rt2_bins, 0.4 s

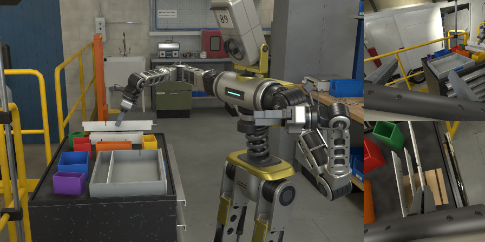R 396 -465 85, 38 -19 -91, -45 -90 0, 3. L 301 361 286, 75 -66 -7, -63 -66 -41, 110. Base. Camera 1042 1211 586, -48 -83 -27, -86 50 0

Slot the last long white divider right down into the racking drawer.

0 139 179 153 128 128 178 255 128 128 128 128 128 128 0 128 128 128
